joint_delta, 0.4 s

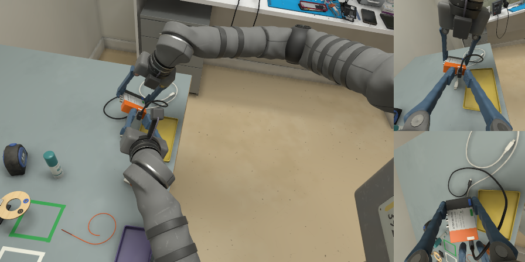R joints 51 58 -51 98 -153 88 87, 637 -398 905, 49 -5 -87, -86 -20 -47, 64. L joints 41 -8 -52 73 -146 43 -59, 588 -307 926, 38 -85 -36, -87 -20 -46, 24. Camera 400 174 1500, 4 -64 -77, -97 -20 11

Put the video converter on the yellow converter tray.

R497504501506505492491488 L480557503597481536524500
